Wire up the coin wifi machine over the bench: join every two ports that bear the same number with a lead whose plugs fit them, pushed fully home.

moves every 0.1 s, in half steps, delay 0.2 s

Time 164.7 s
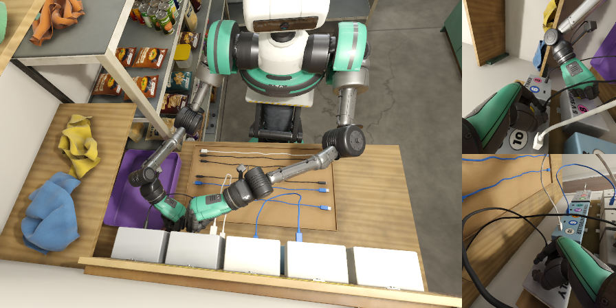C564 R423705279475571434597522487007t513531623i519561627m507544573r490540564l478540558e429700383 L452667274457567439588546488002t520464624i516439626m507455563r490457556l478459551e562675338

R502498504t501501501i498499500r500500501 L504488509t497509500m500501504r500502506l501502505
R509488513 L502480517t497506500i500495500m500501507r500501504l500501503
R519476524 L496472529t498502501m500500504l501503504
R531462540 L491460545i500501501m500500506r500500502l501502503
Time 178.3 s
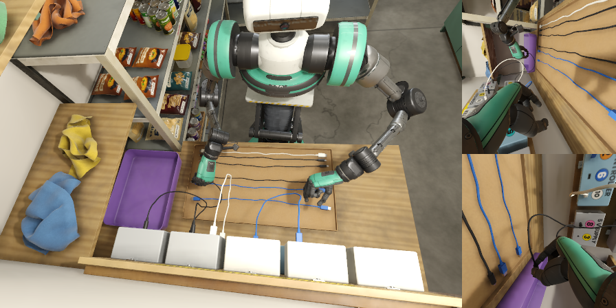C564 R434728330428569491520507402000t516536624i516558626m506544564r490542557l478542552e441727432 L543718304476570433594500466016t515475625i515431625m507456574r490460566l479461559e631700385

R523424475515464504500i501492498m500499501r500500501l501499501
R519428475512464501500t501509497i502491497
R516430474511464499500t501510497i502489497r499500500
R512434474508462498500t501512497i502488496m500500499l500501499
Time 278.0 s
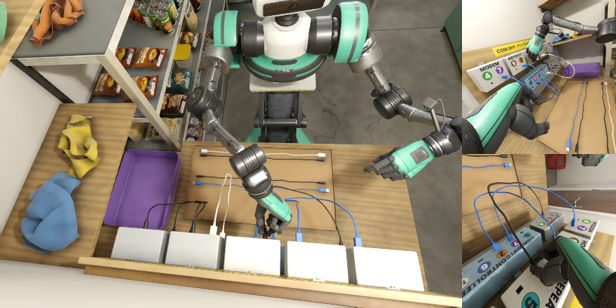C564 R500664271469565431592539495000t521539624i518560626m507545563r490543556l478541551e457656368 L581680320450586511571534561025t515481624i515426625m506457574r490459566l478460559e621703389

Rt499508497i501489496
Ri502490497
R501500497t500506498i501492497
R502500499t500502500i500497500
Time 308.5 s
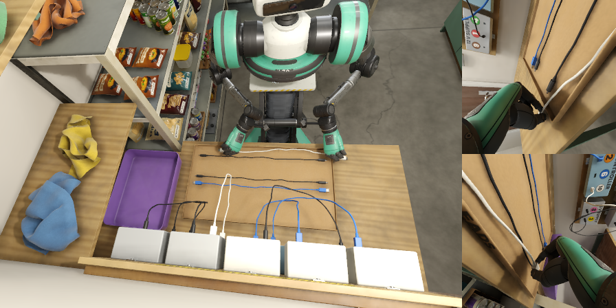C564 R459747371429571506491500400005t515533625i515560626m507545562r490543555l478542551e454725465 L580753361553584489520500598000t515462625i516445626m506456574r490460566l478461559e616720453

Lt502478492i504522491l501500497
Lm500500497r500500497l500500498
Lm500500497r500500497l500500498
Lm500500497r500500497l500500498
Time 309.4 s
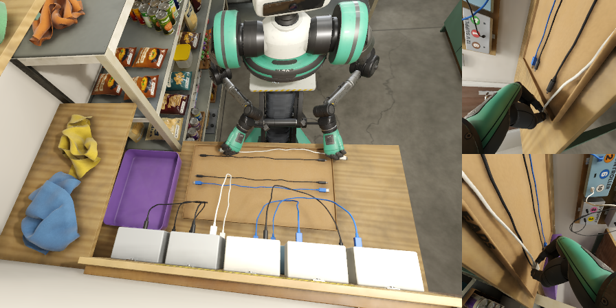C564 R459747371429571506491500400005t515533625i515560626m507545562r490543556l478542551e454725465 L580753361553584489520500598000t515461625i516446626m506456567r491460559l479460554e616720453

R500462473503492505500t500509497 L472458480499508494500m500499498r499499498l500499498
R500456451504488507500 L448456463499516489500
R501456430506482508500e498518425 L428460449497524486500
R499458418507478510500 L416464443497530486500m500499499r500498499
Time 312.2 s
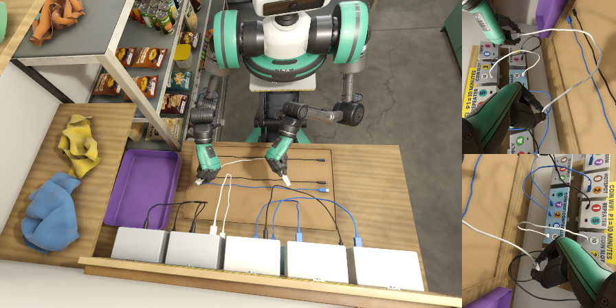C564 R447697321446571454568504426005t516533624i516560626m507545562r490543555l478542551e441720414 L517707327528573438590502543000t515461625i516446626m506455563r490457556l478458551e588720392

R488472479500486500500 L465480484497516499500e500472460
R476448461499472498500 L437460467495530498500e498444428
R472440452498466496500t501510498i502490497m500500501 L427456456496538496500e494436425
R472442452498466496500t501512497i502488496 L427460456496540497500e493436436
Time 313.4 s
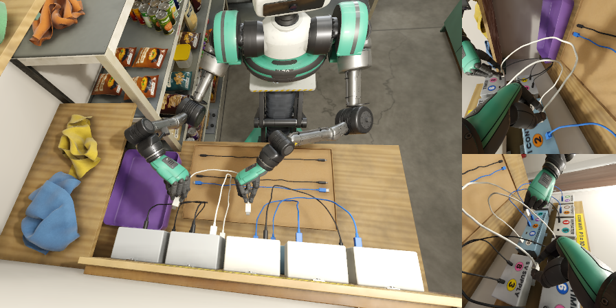C564 R435669296486571431598498478004t515533624i516559625m507545563r490543555l478542551e432695389 L486699299497569427600500496000t515461625i516446626m506455563r490457556l478458551e581695368

R489486450499488498500 L472528440
R494494461 L480520459
R498498479500500500500 L490510480
R500498496500500500500t502516494i503484494 L497502495498500501500
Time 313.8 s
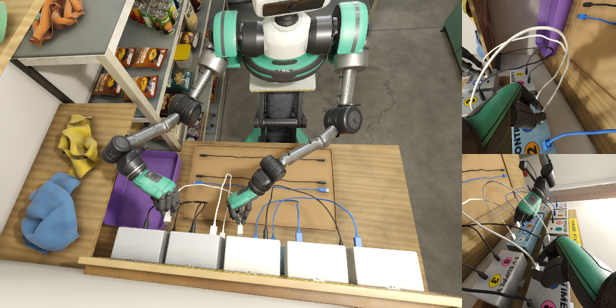C564 R432665285498571429600496493004t515533624i516559625m507545563r490543555l478542551e433678381 L480706284497570428600500496000t515461625i516446626m506455563r490457556l478458551e570689366

Rt501511497i502490497m500500499
Rt500509498i501491498
hold
hold
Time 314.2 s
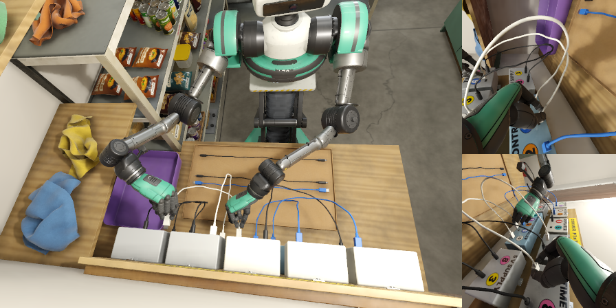C564 R432664283498571429600496493005t515533624i516560626m507545563r490543555l478542551e433675379 L479707283496569428600500495000t515461625i516446626m506455563r490457556l478458551e568688366

R500500500t501509497m500500501
hold
hold
hold
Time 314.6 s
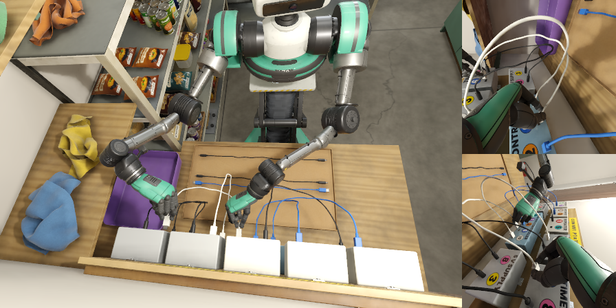C564 R432664283498571429600496493005t515533625i515560626m507545562r490543555l478542551e433675379 L479707283496569428600500495000t515461625i516446626m506455563r490457556l478458551e568688366

L501498502
R502498499 L499496503
hold
hold
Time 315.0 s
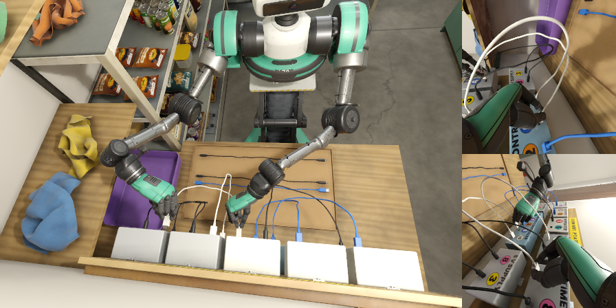C564 R432664283498571429600496493005t515533624i515560626m507545563r490543555l478542551e433675379 L479707283496569428600500495000t515461625i516446626m506455563r490457556l478458551e568688366

hold
R496498497504498500500 L503496496504502503500
R495494494508496498500 L504494494504504504500
R495494494508496498500 L504494494
R497496495504496500500 L502498495504502503500
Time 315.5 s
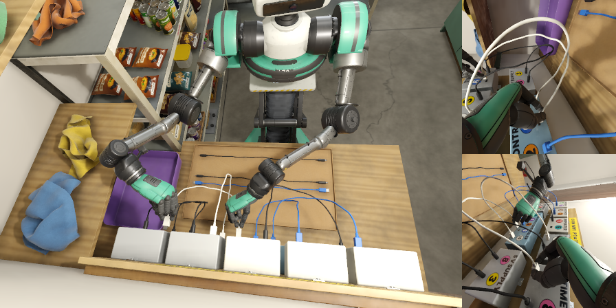C564 R432664283498572430600496493005t515533624i515560626m507545563r490543555l478542551e434673379 L479706283496570428600501495000t515461625i516446626m506455563r490457556l478458551e568688366

hold
R500498500500500500500
hold
hold
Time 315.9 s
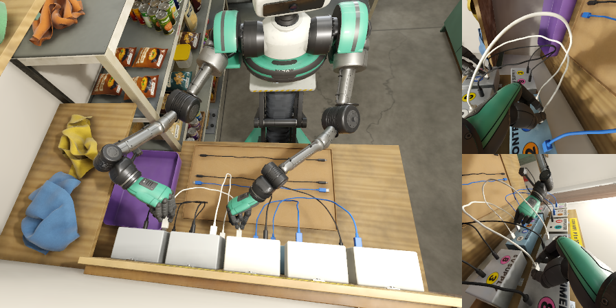C564 R431664281500574433600496496005t515533624i515560626m507545563r490543555l478542551e434667377 L479706282493571430600503493000t515461625i516446626m506455563r490457556l478458551e568687365

hold
R498498501502500499500 L502500499497500499500
R497500499503500496500
R498500496 L501500497
R499498494 L499500494
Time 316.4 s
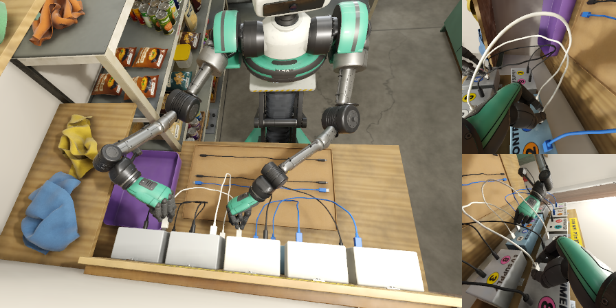C564 R431664281501575433600495496005t515533624i515560626m507545563r490543555l478542551e434667377 L479706282493570429600503493000t515461625i516446626m506455563r490457556l478458551e568687365

R499500489 L499500489
R499500485 L502500486e497486495
L503500487498500501500e502488495
R500502491t500510497i502488495
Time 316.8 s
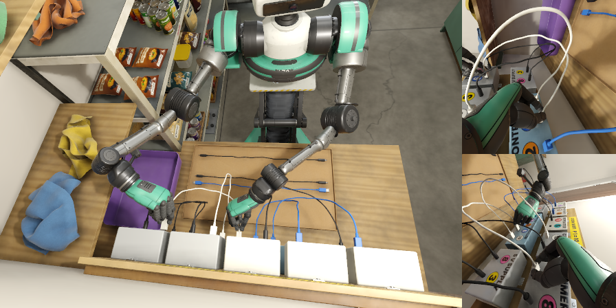C564 R431664280502575434600494496005t516533624i515560626m507545563r490543555l478542551e435664377 L479706280493571429600503493000t515461625i516446626m506455563r490457556l478458551e567687365

Rt499512497i502486495
Rt500514496i503485494
Rt500517495i503484494
Rt500519494i503482493
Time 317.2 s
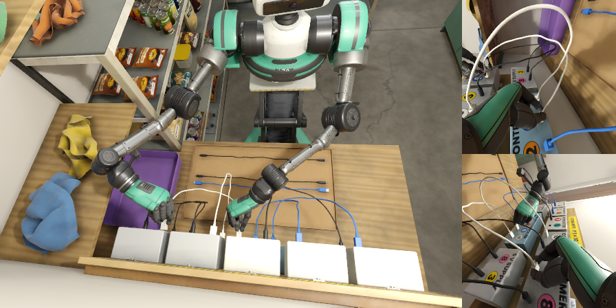C564 R431663279502575434600494496005t516532625i516559625m507545563r490543555l478542551e435662376 L479706280493570429600503493000t515461625i517446626m506455563r490457556l478458551e568685365

Ri503481493
hold
hold
hold
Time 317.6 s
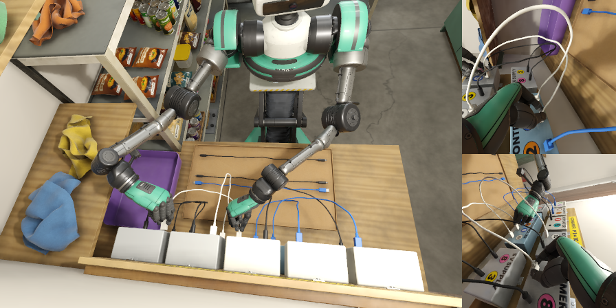C564 R431663279502575434600494496005t516533625i516559625m507545563r490543555l478542551e435662376 L479706280493570429600503493000t515461625i517446626m506455563r490457556l478458551e568685365

hold
hold
hold
hold
hold
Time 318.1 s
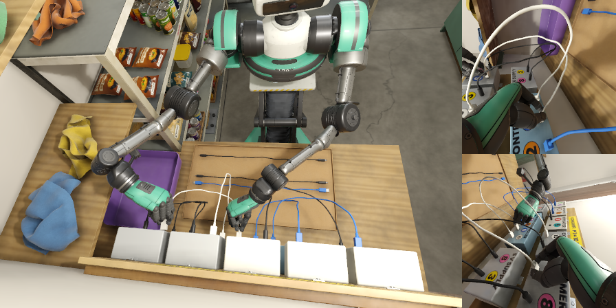C564 R430663279501575434600494496005t516533625i517559626m507545563r490543555l478542551e435662376 L479706280493570429600503493000t515461625i517446626m506455563r490457556l478458551e568685365

hold
hold
hold
hold
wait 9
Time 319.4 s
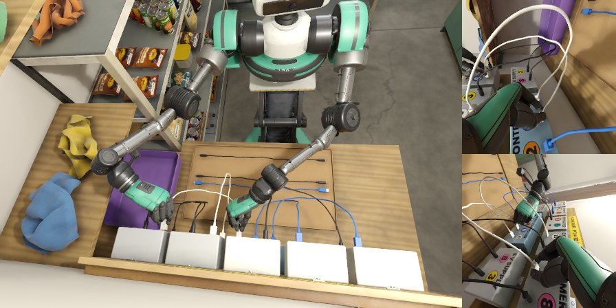C564 R430663279501575434600494496005t516533625i517559626m507545563r490543555l478542551e435662376 L479706280493570429600503493000t515461625i517446626m506455563r490457556l478458551e568685365

hold
hold
hold
hold
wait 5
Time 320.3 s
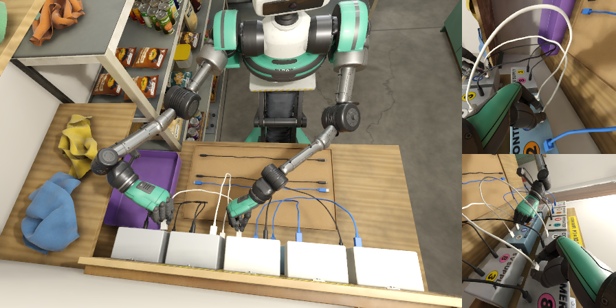C564 R430663279501575434600494496005t516533625i517559626m507545563r490543555l478542551e435662376 L479706280493570429600503493000t515461625i517446626m506455563r490457556l478458551e568685365

hold
hold
hold
hold
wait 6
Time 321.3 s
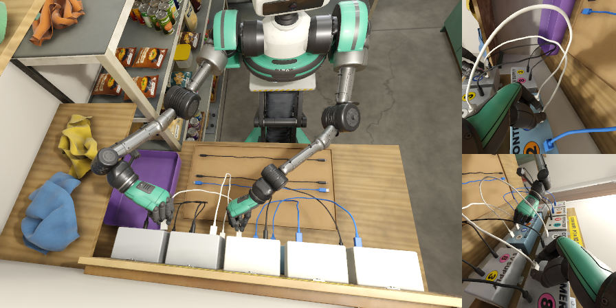C564 R430663279501575434600494496005t517533625i517559626m507545563r490543555l478542551e435662376 L479706280493570429600503493000t515461625i517446626m506455563r490457556l478458551e568685365

hold
hold
hold
hold
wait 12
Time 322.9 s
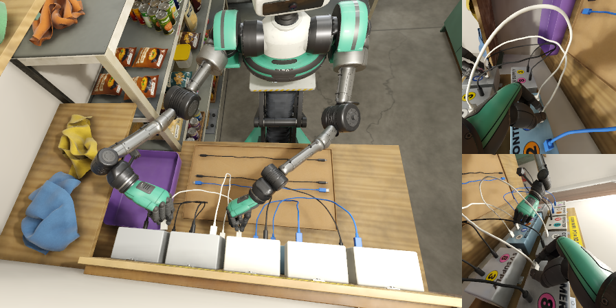C564 R430663279501575434600494495005t517533625i517559626m507545563r490543555l478542551e435662376 L479706280493570429600503493000t515461625i517446626m506455563r490457556l478458551e568685365

hold
hold
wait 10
R504504503
R505504511 Le504490496
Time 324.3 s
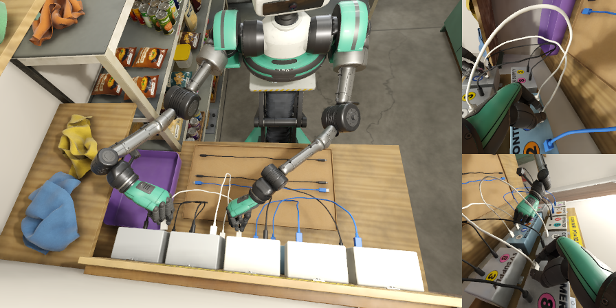C564 R430663279501575434600494495005t517533625i517559626m507545563r490543555l478542551e435662376 L479706280493570429600503493000t515461625i517446626m506455563r490457556l478458551e568685365

R502504508t500516495i501484494 L503502487
R496500502t502511497i500489496m500500499 L504500485
Rt502509498i500491497 Le500490496
hold
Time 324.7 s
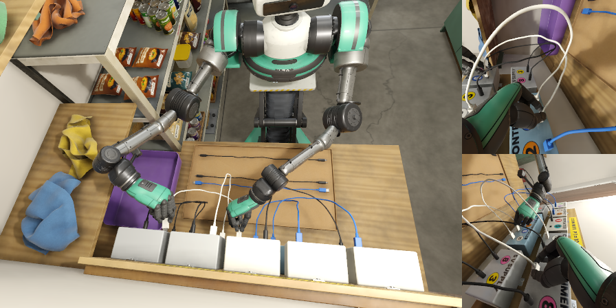C564 R431664281501575434600494496005t514533624i517559626m507545563r490543555l478542551e434666377 L479706280493570429600503493000t515461625i517446626m506455563r490457556l478458551e568684364

hold
Rm500500501
hold
R501502497
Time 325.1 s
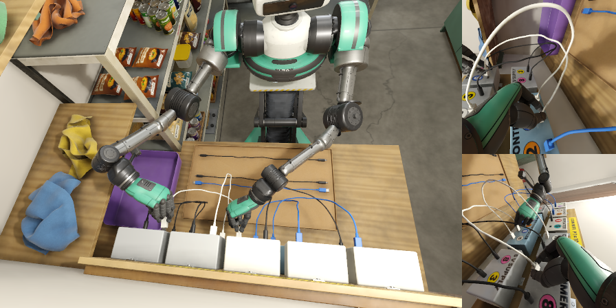C564 R430664281502575434600494496006t516532625i516560626m507545562r490543555l478542551e434665377 L479706279493570429600503493000t516461625i517446626m506455563r490457556l478458551e568683364

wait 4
R500502496
R499504494
hold
hold
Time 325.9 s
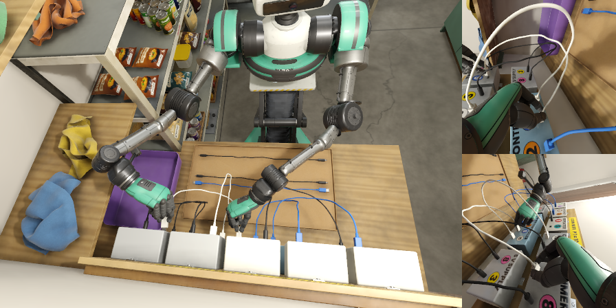C564 R430664281502575434600494496005t516532625i516560626m507545563r490543555l478542551e434666377 L479706279493570429600503493000t515461625i517446626m506455563r490457556l478458551e568683364

R500502496
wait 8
Rt500510497
hold
hold
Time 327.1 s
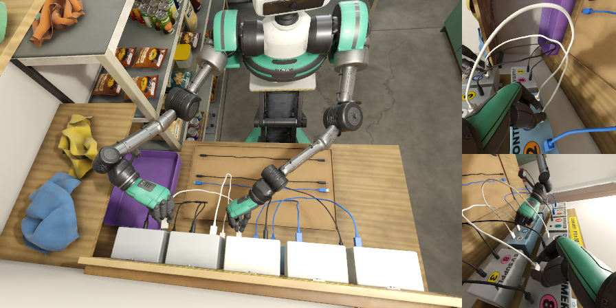C564 R430664281502575434600494496006t516532625i516560626m507545563r490543555l478542551e434665377 L479706279493570429600503493000t515461625i517446626m506455563r490457556l478458551e568683364

hold
hold
hold
hold
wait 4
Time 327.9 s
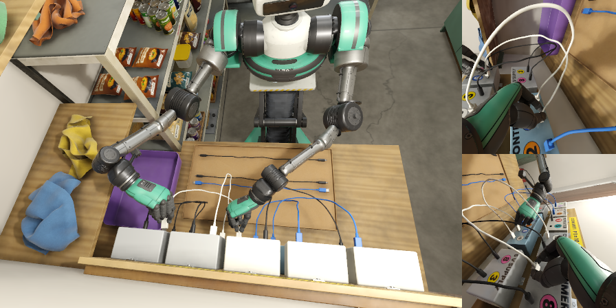C564 R430664281502575434600494496005t516532625i516560626m507545563r490543555l478542551e434665377 L479706279493570429600503493000t515461625i517446626m506455563r490457556l478458551e568683364

hold
hold
hold
hold
Rt499509498
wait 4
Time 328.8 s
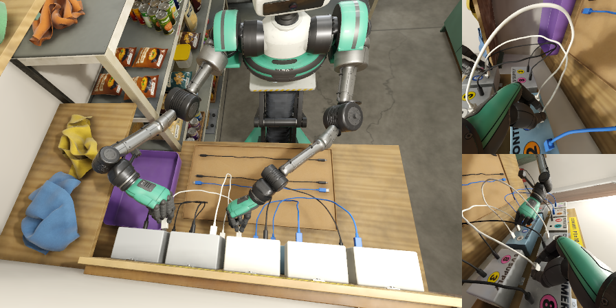C564 R430664281502575434600494496006t514532625i516560626m507545563r490543555l478542551e434665377 L479706279493570429600503493000t515461625i517446626m506455563r490457556l478458551e568683364

hold
hold
hold
hold
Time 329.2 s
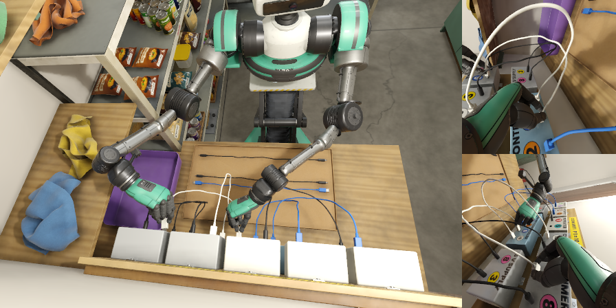C564 R430664281502575434600494496006t514532625i516560626m507545563r490543555l478542551e434665377 L479706279493570429600503493000t515461625i517446626m506455563r490457556l478458551e568683364

hold
hold
Rt502510497
hold
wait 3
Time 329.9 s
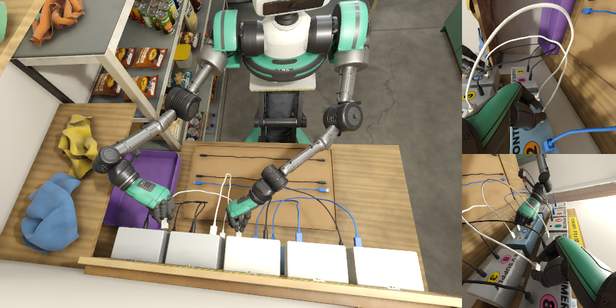C564 R430664281502575434600494496005t515532625i516560626m507545563r490543555l478542551e434665377 L479706279493570429600503493000t515461625i517446626m506455563r490457556l478458551e568683364

hold
hold
hold
hold
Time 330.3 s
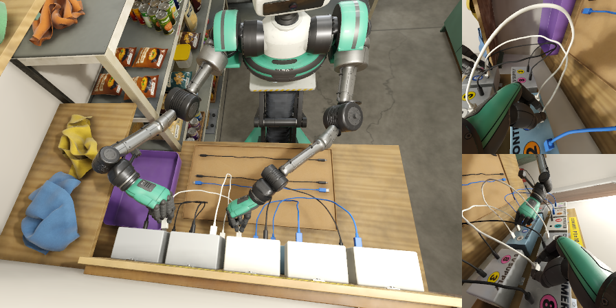C564 R430664281502575434600494496005t515532625i516560626m507545563r490543555l478542551e434665377 L479706279493570429600503493000t515461625i517446626m506455563r490457556l478458551e568683364

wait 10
R503500496505508502500t500509498 L505504484
R506498495508518503500 L506504481
R508498494509522505500 L505502479
R506500495509520505500 L506504477e497486495
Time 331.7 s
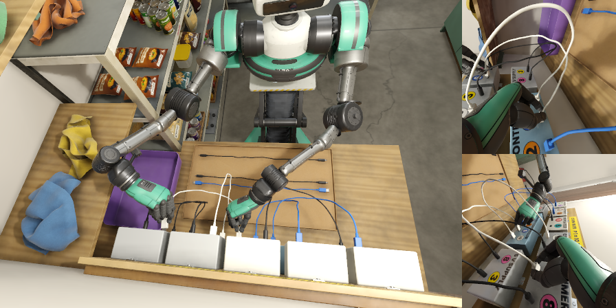C564 R430664281500576435600495494005t515532625i515560626m507545563r490543555l478542551e434665377 L479706279493570429600503493000t516461625i517446626m506455563r490457556l478458551e568683364

R504502494505512502500 L506504477e499482494
L508504476e499486494
Le498490496
hold
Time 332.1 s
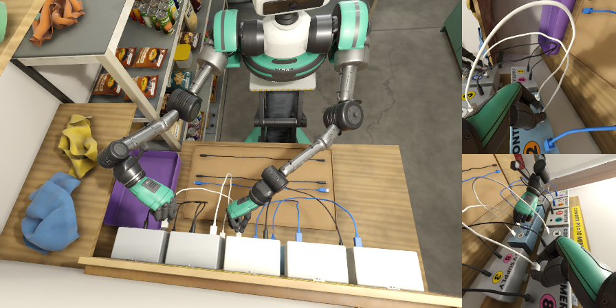C564 R431663281490579439598498480006t515532625i516560626m507545563r490543555l478542551e435668377 L479706279492570429600503493000t516461625i517446626m506455563r490457556l478458551e568681363

L506506477
hold
hold
hold
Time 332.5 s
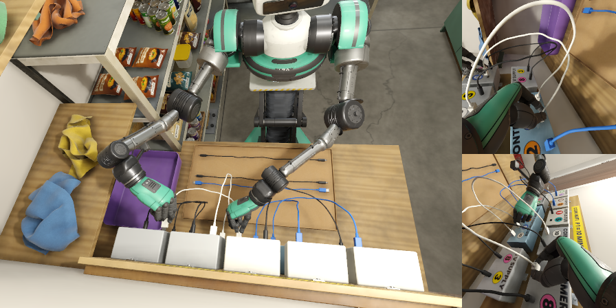C564 R431663281490579439598497480006t515532625i516560626m507545563r490543555l478542551e435668377 L479706279492570429600503493000t516461625i517446626m506455563r490457556l478458551e568680363

hold
hold
R498504492
hold
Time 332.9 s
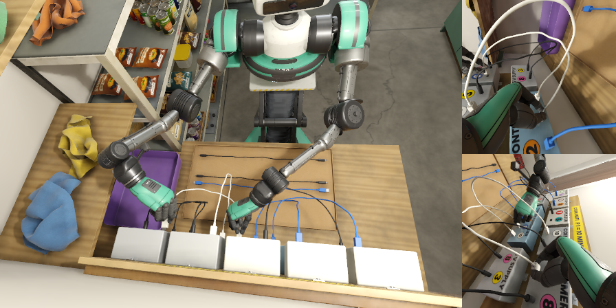C564 R431664281490579439598497480006t515532625i516560626m507545563r490543555l478542551e435668377 L479706278492570429600503493000t516461625i517446626m506455563r490457556l478458551e568680363

hold
R502502495501500502500
hold
hold
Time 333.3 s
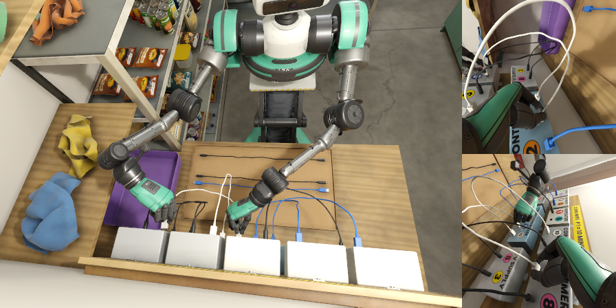C564 R431664281490579439598497480006t515532625i516560626m507545563r490543555l478542551e435668377 L479706278492570429600503493000t516461625i517446626m506455563r490457556l478458551e568680363

hold
hold
hold
hold
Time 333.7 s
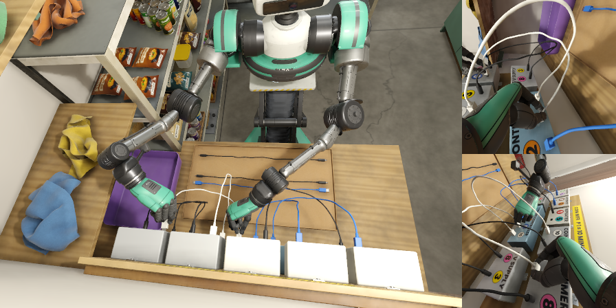C564 R431664281489579439598498480006t515532625i516560626m507545563r490543555l478542551e435668377 L479706278492570429600503493000t516461625i517446626m506455563r490457556l478458551e568680363

hold
hold
hold
hold
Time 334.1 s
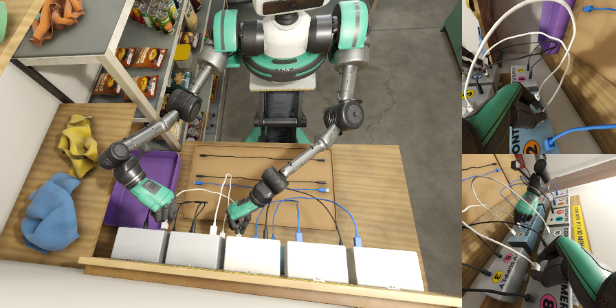C564 R431664281489579439598498480005t515532625i516560626m507545563r490543555l478542551e435668377 L479706278492570429600503493000t516461625i517446626m506455563r490457556l478458551e568680363

hold
hold
hold
hold
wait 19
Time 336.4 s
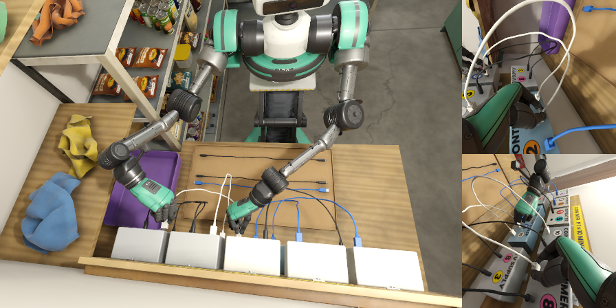C564 R431664281489579439598498480006t515532625i516560626m507545563r490543555l478542551e435668377 L479706278492570429600503493000t516461625i517446626m506455563r490457556l478458551e568680363

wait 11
Rt500510497
hold
hold
hold
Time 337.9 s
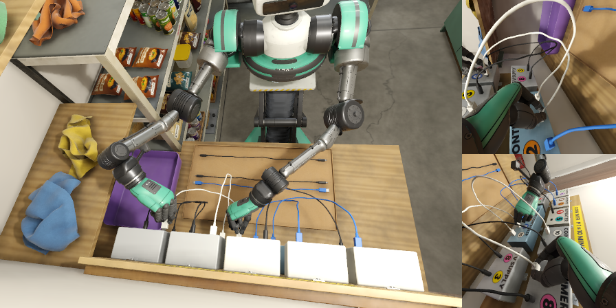C564 R431664281489579439598498480005t515532625i516560626m507545563r490543555l478542551e435668377 L479706278492570429600503493000t516461625i517446626m506455563r490457556l478458551e568680363

R499504494502504499500
R499502494503508496500
hold
hold
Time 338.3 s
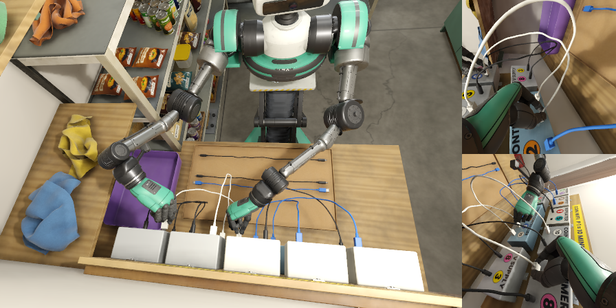C564 R431664280488579440598498478005t515532625i515560626m507545563r490543555l478542551e435668377 L479706278492570429600503493000t516461625i517446626m506455563r490457556l478458551e568680363

R499504494
R500504491
R501504488
R501502488
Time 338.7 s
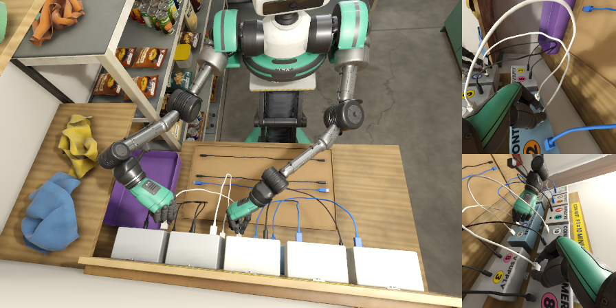C564 R431664280488580441597497477005t515532625i515560626m507545563r490543555l478542551e435668377 L479706278492570429600503493000t516461625i517446626m506455563r490457556l478458551e568680363

R500502487
R499504485t501512496i502489496
Rt500514496i502487496
R497504490t500511497i502489497m500500499
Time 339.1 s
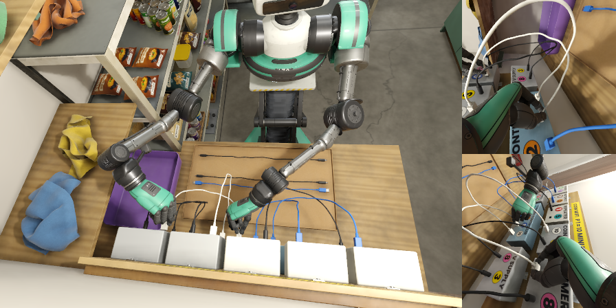C564 R431664279489580441597497477005t515532625i516560626m507545563r490543555l478542551e436667376 L479706278493570429600503493000t516461625i517446626m506455563r490457556l478458551e568680363

Rt500513496i502487496
Rt501515495i503485494
Rt501517494i502483493
Rt502519494i503481493
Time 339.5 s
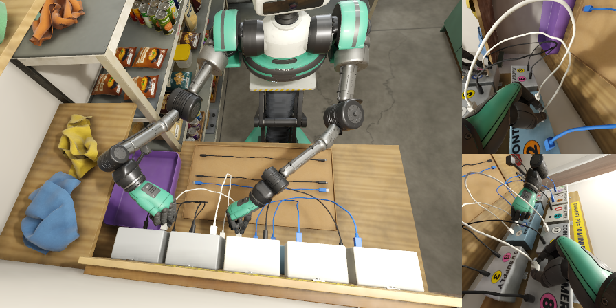C564 R431664279489580441597497477005t515533624i516560626m507545562r490543555l478542551e436666376 L479706278492570429600503493000t516461625i517446626m506455563r490457556l478458551e568680363

Rt502520493i503480492
hold
hold
hold
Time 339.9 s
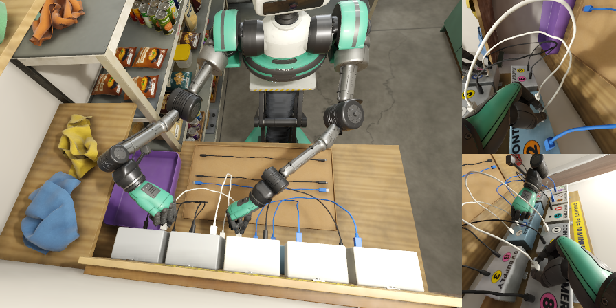C564 R431664278488580441597497477004t515533624i517559626m507545562r490543555l478542551e436666376 L479706278492570429600503493000t516461625i517446626m506455563r490457556l478458551e568680363

hold
hold
hold
hold
hold
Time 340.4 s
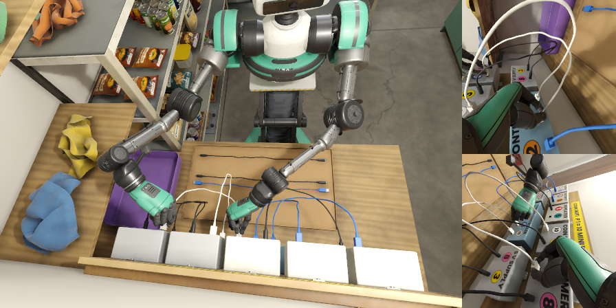C564 R431664279488580441597497477004t516533624i516559626m507545562r490543555l478542551e436666376 L479706278492570429600503493000t516461625i517446626m506455563r490457556l478458551e568680363

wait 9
R501504497500498500500
R500504500500494500500t501522492i503478491
R498504501501488497500t501519493i503480492
R499502498501482497500t501513496i502487495
R498500496499482498500t502510497i502489497
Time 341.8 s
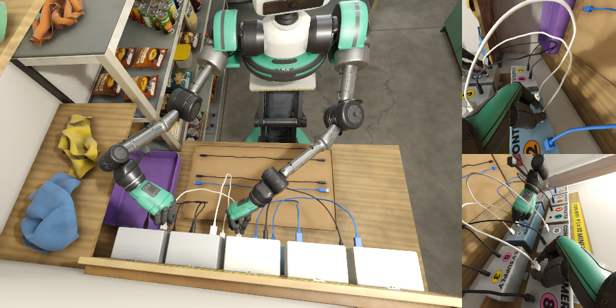C564 R431664279489579440598497478004t515533624i516559625m507545562r490543555l478542551e436666376 L479706278492570429600503493000t516461625i517446626m506455563r490457556l478458551e568680363

R497502495499486498500
R499502494
Rt501511497i502488496
hold
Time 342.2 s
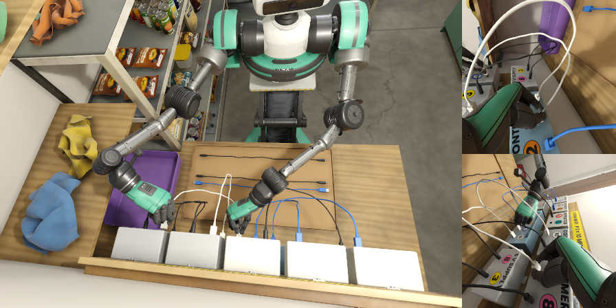C564 R431664279498579439599495490005t515533624i516560626m507545562r490543555l478542551e436660376 L479706278492570429600503493000t516461625i517446626m506455563r490457556l478458551e568680363

hold
hold
hold
R500502496
